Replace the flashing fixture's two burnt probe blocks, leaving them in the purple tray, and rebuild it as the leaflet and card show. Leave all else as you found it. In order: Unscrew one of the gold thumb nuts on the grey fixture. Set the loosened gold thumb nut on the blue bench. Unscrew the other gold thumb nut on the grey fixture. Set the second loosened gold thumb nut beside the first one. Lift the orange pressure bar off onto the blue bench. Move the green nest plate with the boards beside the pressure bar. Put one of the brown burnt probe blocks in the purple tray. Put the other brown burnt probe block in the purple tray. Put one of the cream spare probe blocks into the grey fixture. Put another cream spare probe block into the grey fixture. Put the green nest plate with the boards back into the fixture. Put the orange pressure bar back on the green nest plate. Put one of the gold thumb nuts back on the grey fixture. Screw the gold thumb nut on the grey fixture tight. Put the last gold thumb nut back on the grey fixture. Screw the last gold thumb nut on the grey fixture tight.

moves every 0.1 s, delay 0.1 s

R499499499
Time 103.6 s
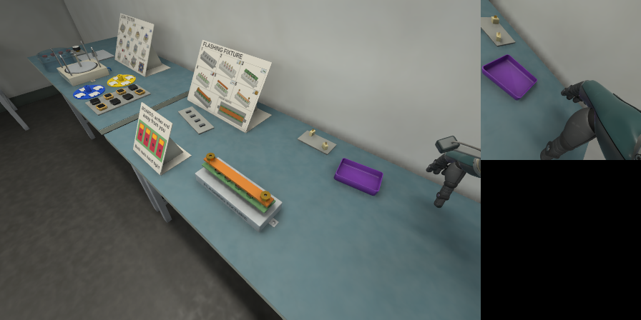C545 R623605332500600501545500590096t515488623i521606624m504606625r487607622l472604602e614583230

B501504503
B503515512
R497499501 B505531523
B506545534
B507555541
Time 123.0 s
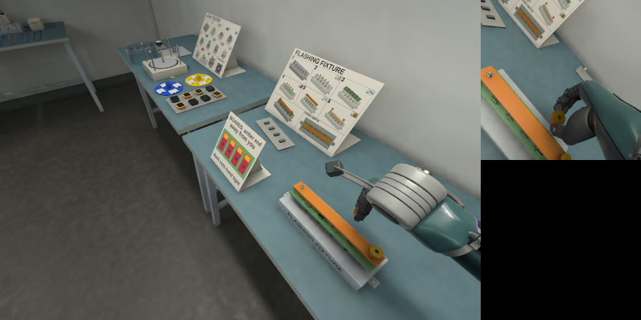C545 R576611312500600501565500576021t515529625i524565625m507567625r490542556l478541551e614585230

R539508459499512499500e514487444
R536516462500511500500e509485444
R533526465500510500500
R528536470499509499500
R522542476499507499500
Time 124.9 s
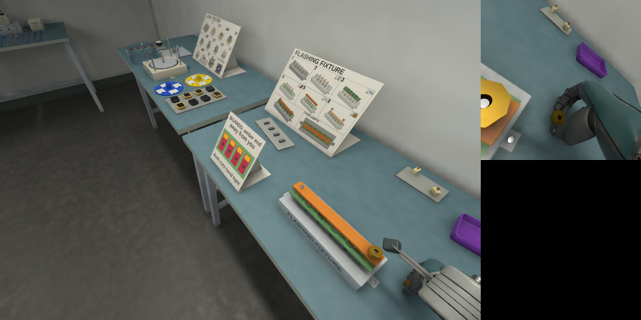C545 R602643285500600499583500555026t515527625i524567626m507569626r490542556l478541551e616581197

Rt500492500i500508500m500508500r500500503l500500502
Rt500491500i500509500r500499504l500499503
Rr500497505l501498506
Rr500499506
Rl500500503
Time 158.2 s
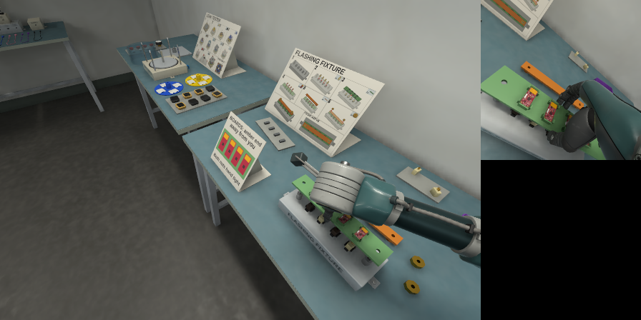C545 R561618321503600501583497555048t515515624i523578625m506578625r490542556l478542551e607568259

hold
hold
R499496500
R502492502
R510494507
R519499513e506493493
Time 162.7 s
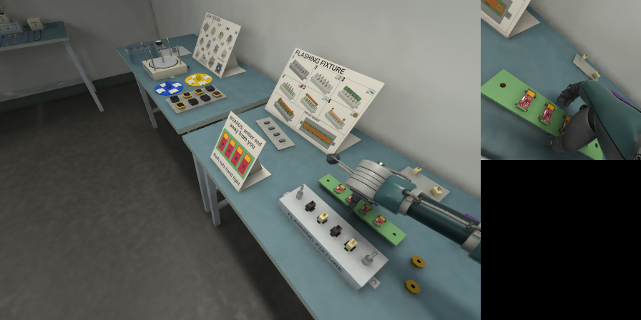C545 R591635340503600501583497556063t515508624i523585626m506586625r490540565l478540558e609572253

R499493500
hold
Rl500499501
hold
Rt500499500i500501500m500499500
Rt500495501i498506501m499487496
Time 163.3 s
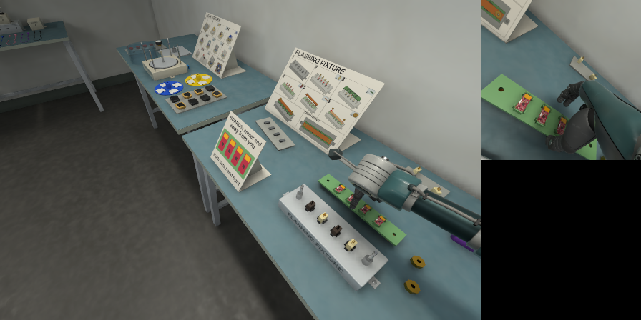C545 R591633340503600501583497556063t515508624i523586626m506586625r490540566l478539560e609571253

Rt500488500i495513500m499467479
Rt500483499i493517498m500462461
Rt500485498i494513497m501475457
Rm501490472
hold
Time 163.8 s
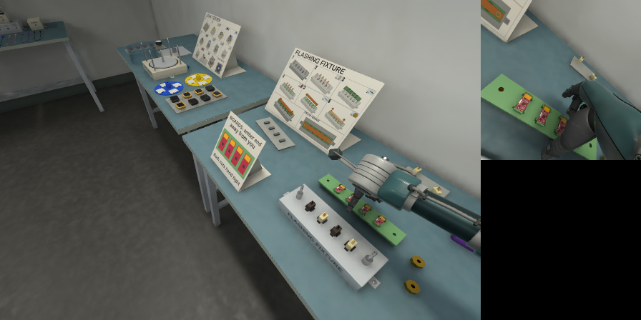C545 R591633340503600501583497556071t515488623i516605624m506544578r490540566l478539560e609571253

Rm500499496
Rm500500498
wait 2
R496494497t501502501i500492502
R492488494t501508502i500486502
R486483488t500512501i500483501
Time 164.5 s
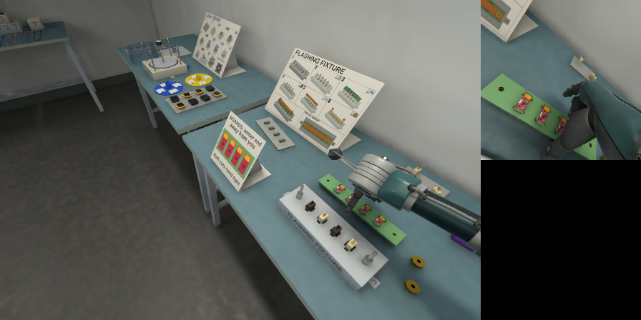C545 R590631339503600501583497556069t515489623i515601625m506543574r490540566l478539560e609570253

R480481482t500513501i500488500e504491496
R474482475500501501500i500489500e504490496
R468484470499501501500i500487500
R465488468t500503498i500488500
R465492469499500501500t500508499i500495500
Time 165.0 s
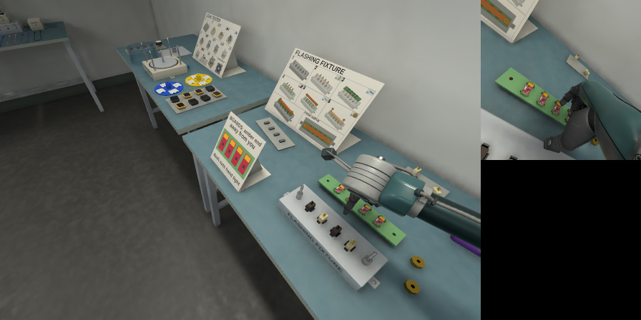C545 R579623329502600501583497555044t515503625i515581625m506543574r490540566l478539560e611567251

R470498473t500510500i500496500
R476502478499500501500t500511500
R483505486t500511500
R489509491t500508499i501490498m500500499r500500499l501500499e498504502
R494513496t499500500i500499500m500501500r501500500l501500500e499503501
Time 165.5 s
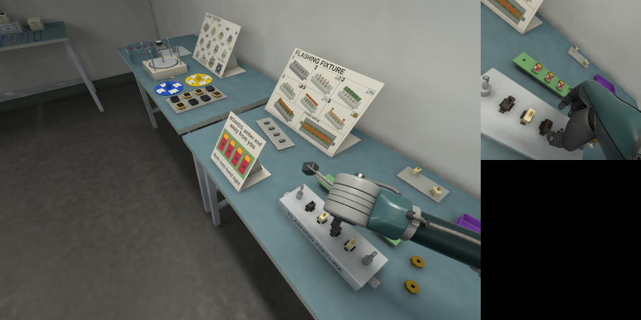C545 R566623317501600501583499555026t515517624i515573625m506543574r490540566l478539560e610570252

R497516498t499502500r500500501
R499517499t500512498i500492498m500500499r500500499l500501499
R499515499t500502500i499502500m500500501r499500500l500501500
R499509499m500500501
R498503500500500500500t500495501m500500501r500500501l500500501
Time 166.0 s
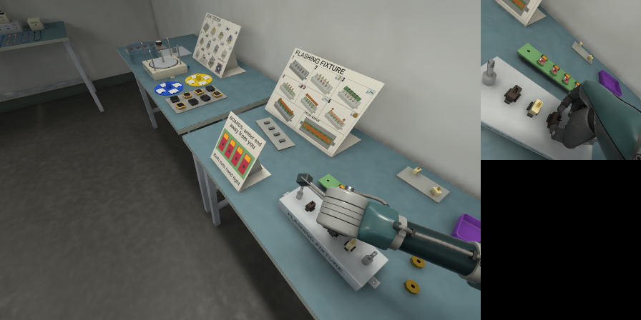C545 R564631316501600500583499555016t515525624i515568625m506544574r490540566l479540559e609574252

hold
hold
Rt500503500i500498500
Rt500506500i500496500
Ri500496500
Rt500505500i500496500
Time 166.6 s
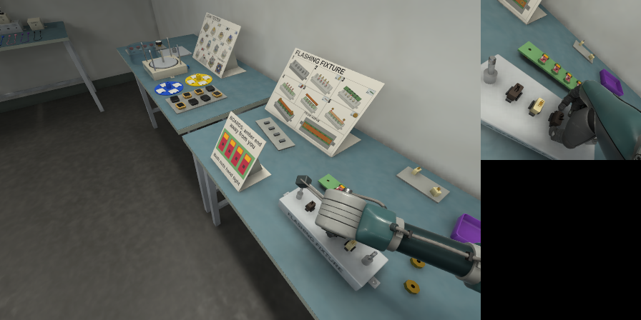C545 R564631316501600500583499555016t515525624i515570625m506544574r490540566l479539560e609574253

Rt500504500i500496500
Rt500504500i500495500
Rt500504500i500495500
Rt500500499i500499500
Rt500504499i500495499m500500499r500500499l500500499
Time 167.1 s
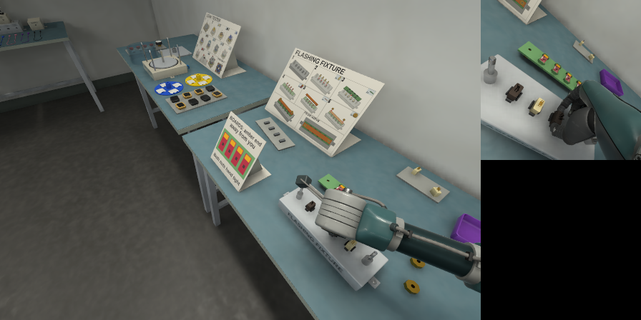C545 R564631316501600500583499555010t515529625i515566626m506544574r490540566l479539560e609574253

Rt500509497i501491497m500500497r500500497l500500497
R499498500t501512497i502489497l501500497
R499492500m500500497r500500497
R499483499m500500497r500500497l501501498
R501472499i501490497m500500497l501500498
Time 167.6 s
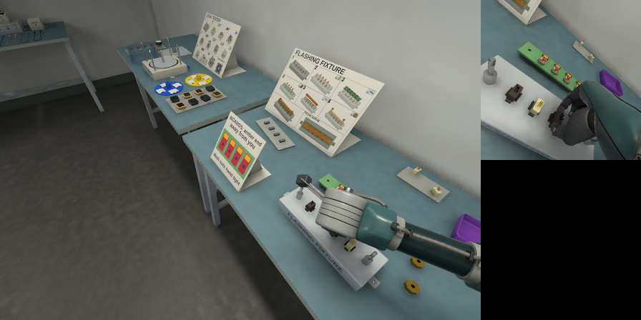C545 R564630316501600500583499555009t515530624i516564625m506544571r490540563l479539557e609573253

R504464499m500500497r500500497l500500498e506480497
R516466499m500500497r500500497l500500498
R528474497499499500500
R542484495499498500500m500500497r500501497l500501498
R552491495500497500500
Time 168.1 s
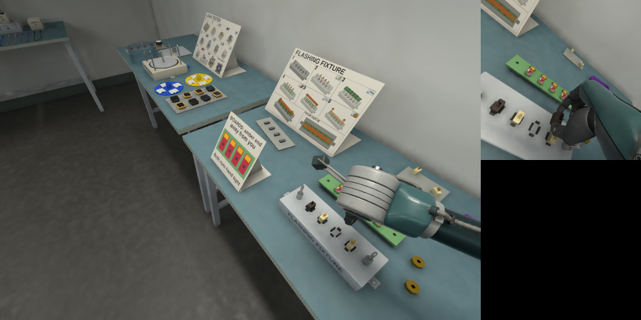C545 R574614315500600500583500556009t515530624i515564625m506544566r490540559l479540553e615564243

R556498495e516492454
R557502495500498500500m500501498r500501499l500501499e512492457
R556504495500497499500
R556506494
R556507494501498500500r499501499
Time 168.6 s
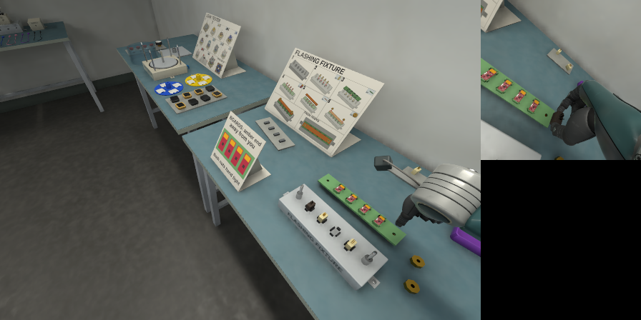C545 R603614312500600499580500560009t515530624i515564625m506545563r490542557l478542551e621561222

R557507494501498500500
R557507494500497499500
R556507494500497499500e501496481
R555506495
R556506495501498500500
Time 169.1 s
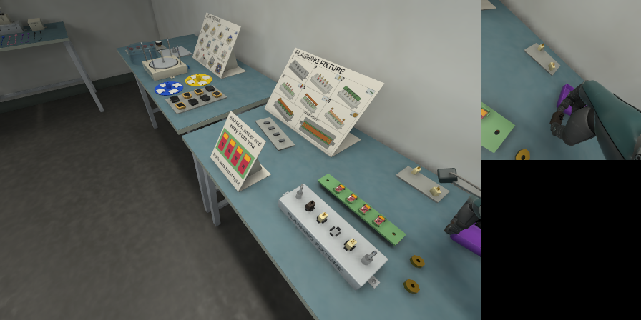C545 R634618310500600499577500563009t515530624i515564625m506545563r490542556l478542551e621559211

R556507494501498500500
R556508494500498499500
R552511495500498499500
R547515496501498500500
R535519496501498500500e499505511
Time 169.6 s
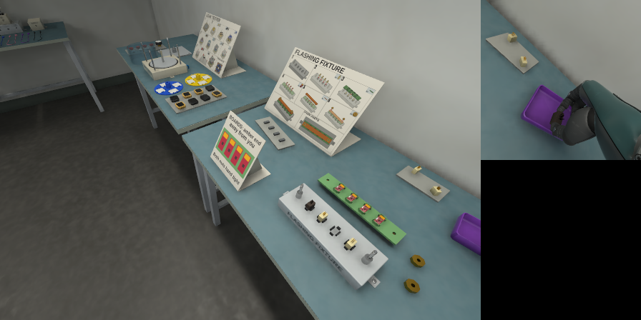C545 R661622307500600499575500566009t515530624i515564625m506545563r490542556l478542551e621561211

R520521497500499499500
R507513499
R501505500
hold
hold
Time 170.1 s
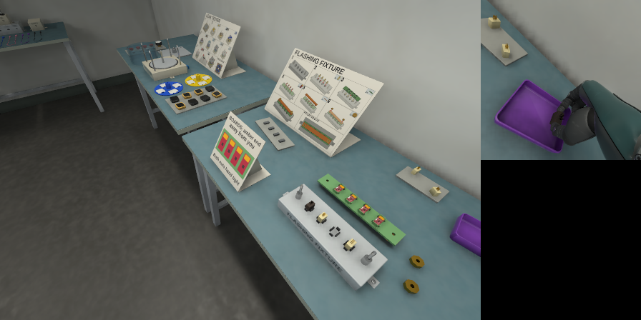C545 R672630306500600500574500567009t515530624i515564625m506545563r490542556l478542551e621564215

hold
hold
hold
R497498500
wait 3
R500509501
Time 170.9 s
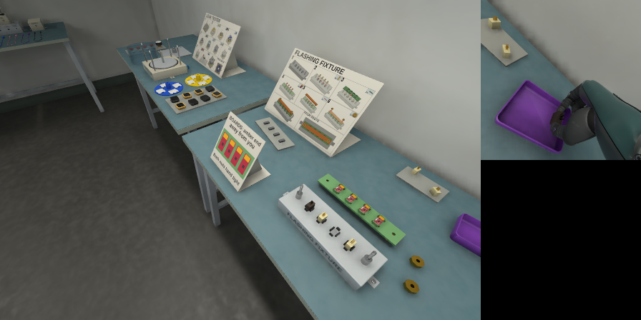C545 R671630306501600500574500567009t515530624i515564625m506545563r490542556l478542551e621564215

R502518502
R501521502t502511497r500501500
R499517500
R498512500
R499508499
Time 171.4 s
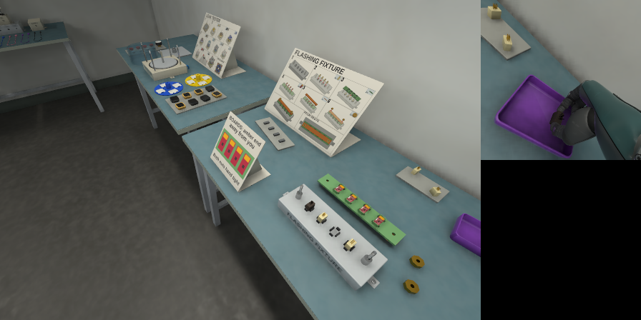C545 R672639307500600500574500567009t516530624i515564625m506545563r490543556l478542551e620568218

hold
hold
R498500499
hold
hold
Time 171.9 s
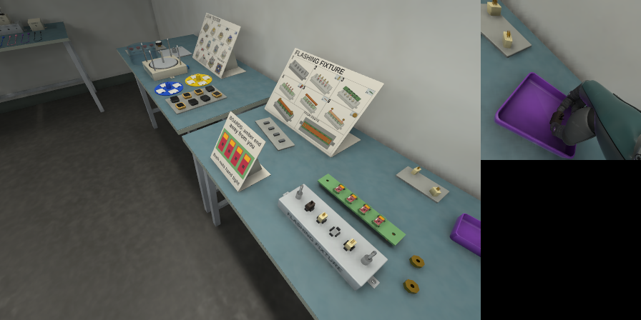C545 R673640307501600500574500567010t516530624i515565625m506545563r490543556l478542551e620568218

hold
Rt501506499i501495499
Rt500499500i500499500
Ri500501500
Rt500498500i500501500
Rt500498500i500502500
Rt500497500i500503500
Rt500494500i500506500m500499504r500498503l501498502
Rm500498507r500497504l500499503
Rm500498507r500498507l500498506
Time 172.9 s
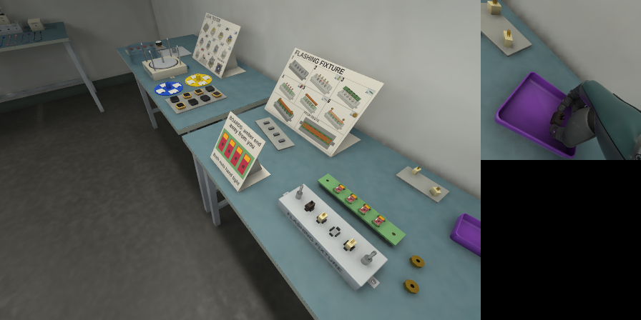C545 R672641307500600500574500567017t515525624i515569625m506544564r490542557l478541552e620568218

Rm500500506
R498493500m500501504r500500504l500500503
R498481500m500501503l501500502
R498472500r500500502
R496469500
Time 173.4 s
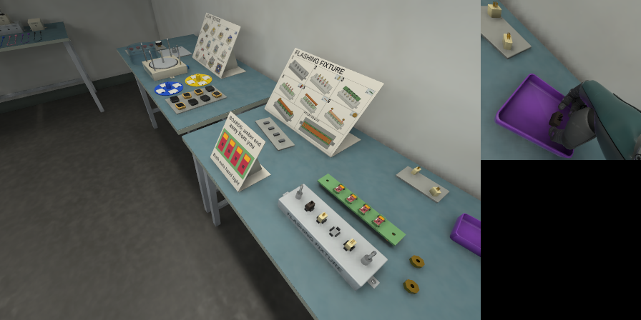C545 R672636307501600500574500567021t515522624i515572625m506544573r490540565l478539558e620566216

R486472502m500500501l500500501
R471476506500501500500
R457482509e501491495
R447488512500502500500
R444492513500502500500
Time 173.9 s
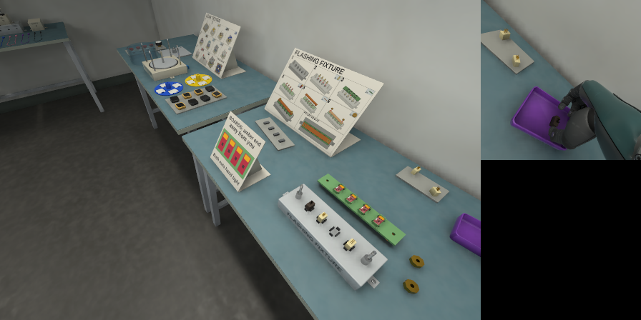C545 R662624310501600500575499566021t515522624i515573625m507543574r490540566l478539559e621562213

R442494513500502500500
R442494512500502500500
R442494513500502501500e499499517
R442495513499502501500
R442495513499502500500
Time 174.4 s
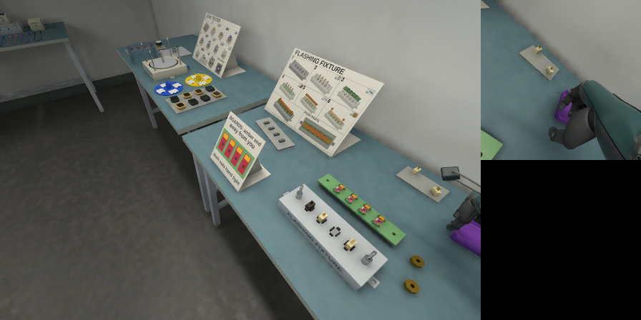C545 R632621316501600500577499563021t515522624i515573625m507543574r490540566l478539559e621562218

R442496512500502500500
R443496512500502500500
R443496513500502501500e492502534
R442497513500502501500e489502538
R442497512500502500500e486504540
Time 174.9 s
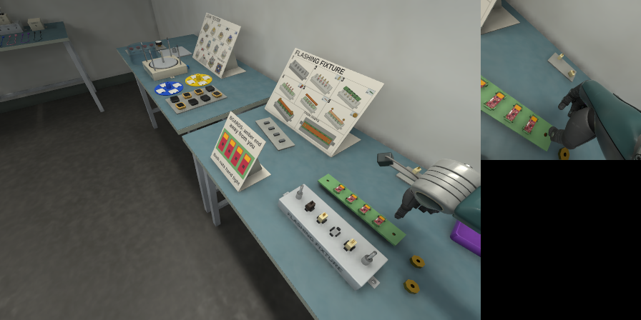C545 R603619323500600500580499560021t515522624i515573625m507543574r490540566l478539559e619564233

R442499512499502500500e483505542
R442499512500502500500e479506543
R442500512500502500500e476506543
R443502512500502500500e473506542
R444503512500502500500
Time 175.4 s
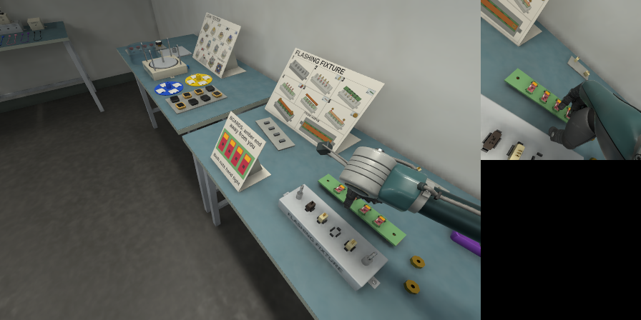C545 R570619331501600500582499557021t515522624i515573625m507543574r490540566l478539559e606566260

R451506510
R465508507499501500500
R480512503
R491516501
R498519500
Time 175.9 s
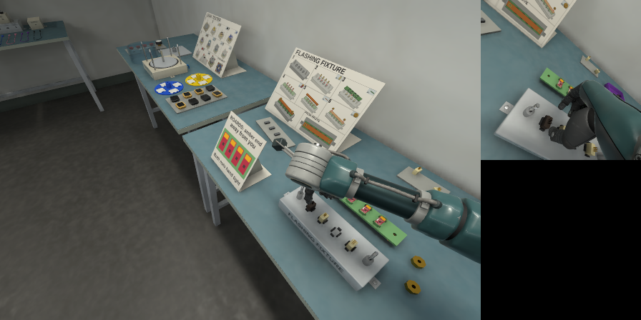C545 R552623335501600499584500555021t515522624i515573625m507543574r490540566l478539559e596572270

R499521500e499509498
R499518499e499505499
R498508499501500500500e500503499
hold
hold
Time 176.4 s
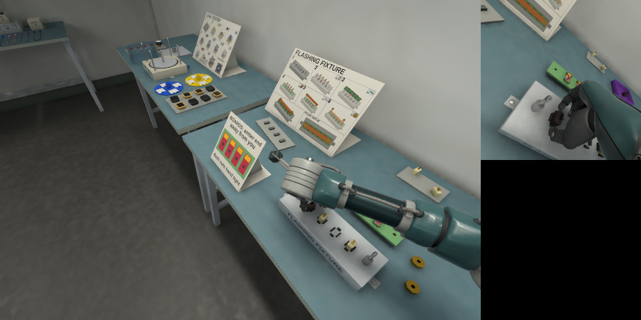C545 R552631335501600500584500555021t515522624i515573625m507543574r490540566l478539559e596575270

hold
R499500500
Rt500502500i500497500
Rt500504500i500495500
Rt500504500
Rt500504500i500495500
Rt500504500i500495500
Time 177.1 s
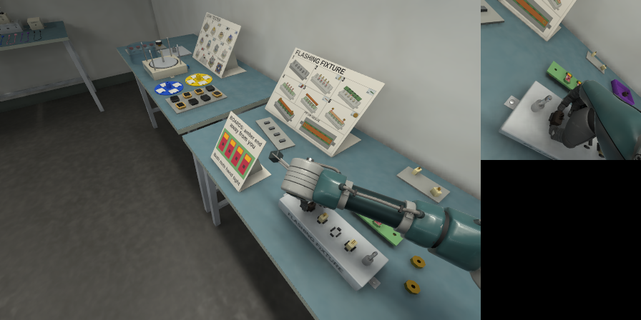C545 R552631335500600500584500555015t516525624i515568625m507543574r490540566l478539559e596575270

Ri500495500
Rt499504500i499500500
Rt499504500
Rt499500500i500497499
Rt500503499i501491498m500500499r500500499l501500499
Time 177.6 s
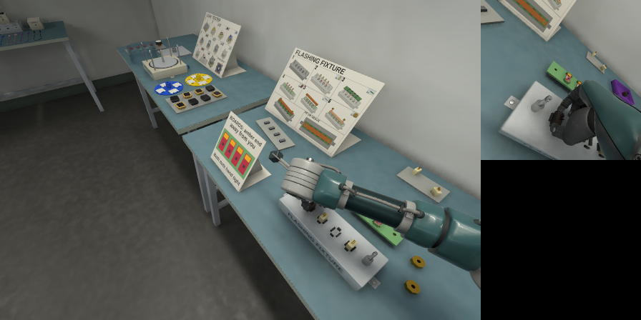C545 R552631335500600500584500555010t515530625i515567626m507544574r490540566l478539559e596575270

Rt501507498i502487497m500500497r500500497l501500497
Rt501511497i502487497
R499498499m500500497r500500497l501500497
R498492499t501511497m500500497r500500497l501500498
R499483500m500500497l500500498
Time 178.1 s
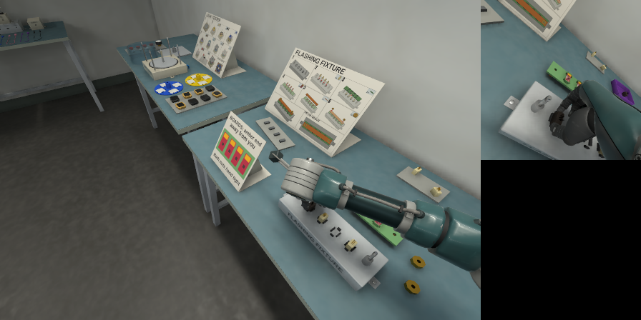C545 R552631335501600500584500555009t515530624i515564626m507544571r490540562l479539556e596574270

R500471500m500500497r500500497l500500498
R505464499
R516467497m500500497r500501497l500501498e513481491
R529475495500499500500e521482481
R543485492500498500500m500500497r500501498l500501498e527488470
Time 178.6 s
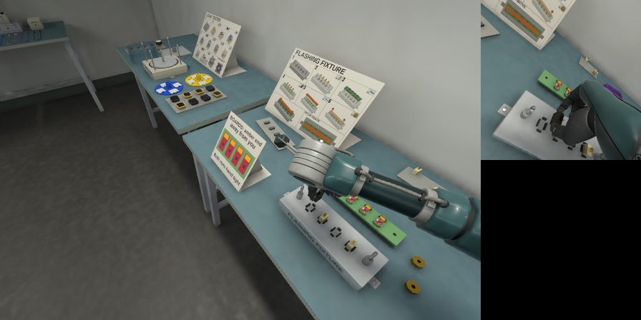C545 R555617334501600500583499555009t515530624i515564626m507544567r490540559l479540553e599568268

R551493490499497500500e529492463
R556499490m500501498r500501499l500501499e528494459
R556503491500498500500e524497459
R555506490501498499500e520499460
R555507490500497499500m500500499r499501499e518500459
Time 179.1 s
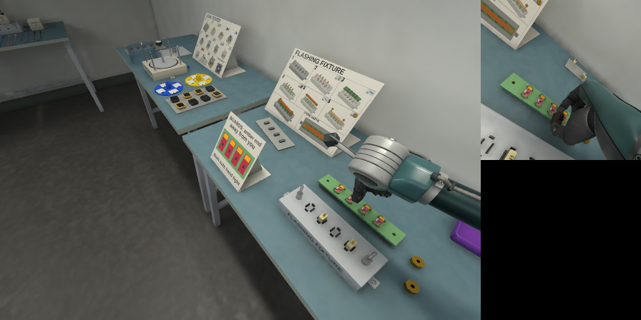C545 R581614330500600499581500558010t515530624i515564626m507545564r490542557l478541551e612564250

R556507490e515499461
R556507490500498500500e512497464
R556507490501498500500
R556506490501498500500
R556507489500498499500
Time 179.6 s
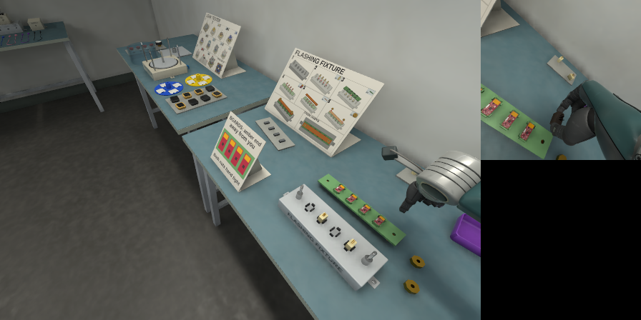C545 R614618324500600500578500562010t515530624i515564626m507545563r489542556l478542551e620563228

R556507489500497499500
R555507490
R555506490501498500500e502497489
R555508490500498500500
R554508490500498499500
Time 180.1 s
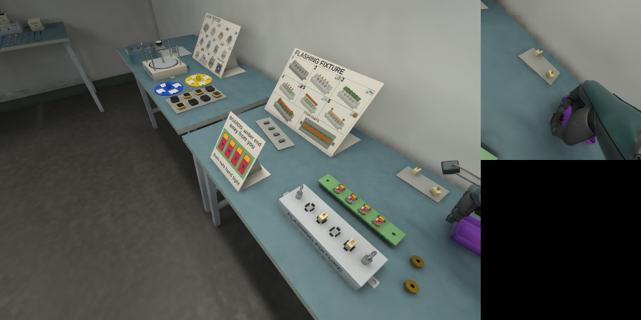C545 R641622320500600499576500565010t515530624i515564626m507545563r489542556l478542551e621563220

R546511491501498499500
R535512493501498499500
R520513496
R508511498
R501507499
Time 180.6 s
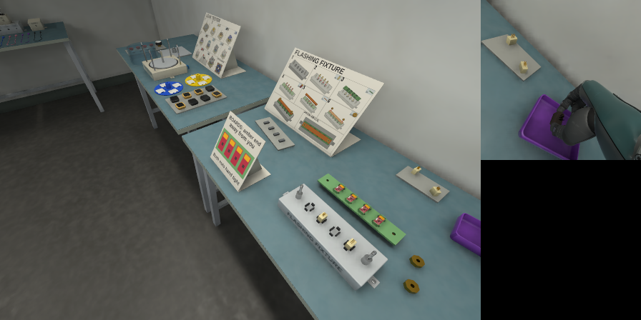C545 R664629316500600500574500568010t515530624i515564626m507545563r489542556l478542551e620565221

hold
hold
hold
R499509499
R499518499
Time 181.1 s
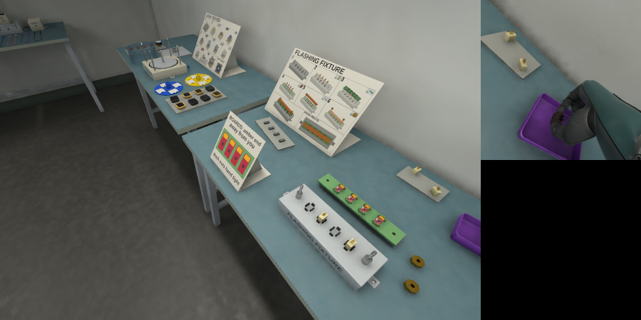C545 R664631316501600500574499568010t515530624i515564626m507545563r489542556l478542551e620566221

R499521499
R498516499
R498511499t502511497r500501500
R498507499
R499503499
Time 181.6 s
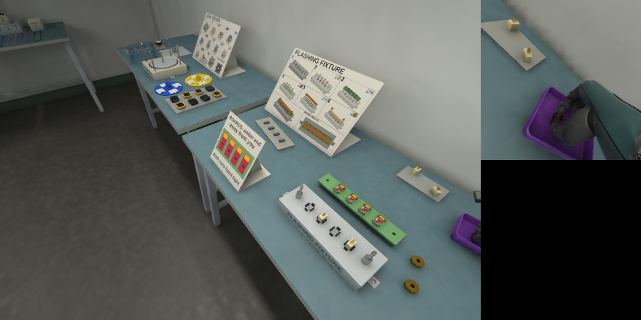C545 R664640315501600500574499568010t516530624i515564626m507545563r490543556l478542551e620569222

R499501499
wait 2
Rt501505499i501494499
Rt500499500i500499500
Ri500501500
Rt500498500i500501500
Rt500498500i500502500
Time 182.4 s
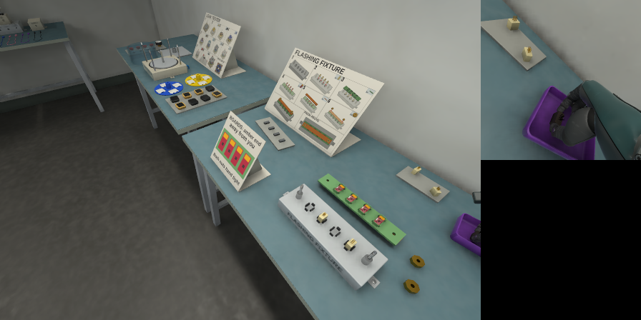C545 R664640315501600500574499568012t516528624i515565626m507545563r490543556l478542551e620569222

Rt500497500i500503500
Rt500495500i500506499m500499504r500498503l500499501
Rt499497500i500504499m500498507r500497504l501498505
Rt499498500m500498507r500498507l500499504
Rm499500506l500499503
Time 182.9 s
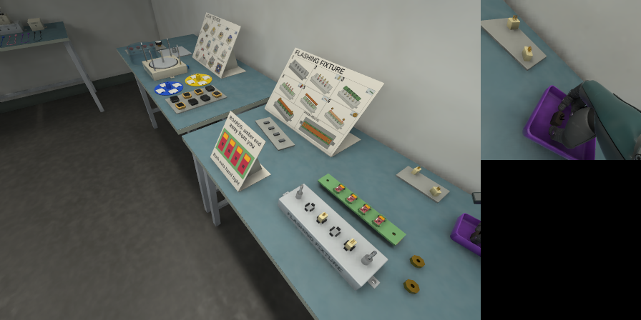C545 R664640315501600500574499568018t516523624i515571625m507543568r490541560l478540554e619569222

R498493500m499501505r500500504l500500502
R498484500
R499476499r500500502l501500502e502490498
R500472497500499500500e502488495
R505472490500495500500l501500502e503488490
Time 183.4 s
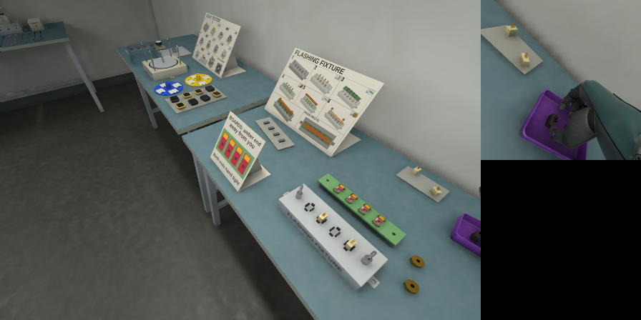C545 R665632315501600500573499568019t515523624i515571625m506543574r490540565l478539558e620566220

R512475480500491500500
R519478468500486500500
R524481460500482501500
R526484457500481501500
R525488458500481500500
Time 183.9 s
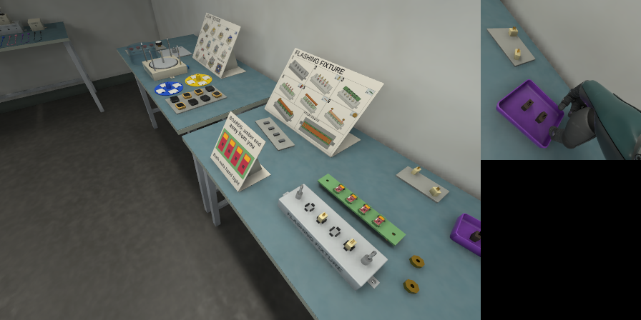C545 R675621299500600500554500584019t515523624i515571625m506543574r490540566l479540559e621562207

R521490465500483500500
R514492475500488500500
R507494486500493500500
hold
hold
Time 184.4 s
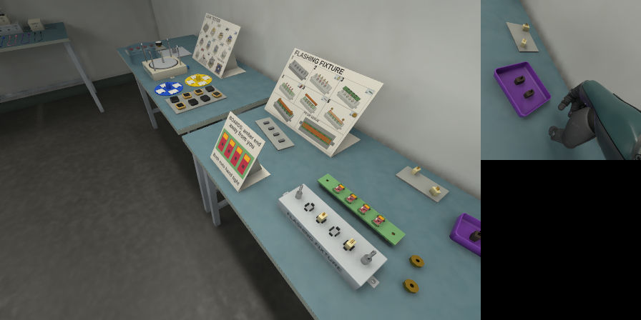C545 R682618287500600500537500593019t515523624i515571625m506543574r490540566l479540559e620562203

hold
B501499504
B503497517
B507493535
R499500501 B511491551
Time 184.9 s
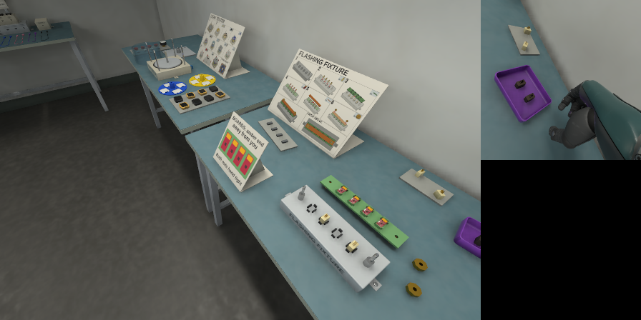C545 R682618287500600500537500593019t515523624i515571625m506543574r490540566l479540559e620562202

B514489562
B515488567
B515488567
B513489560
B510492548
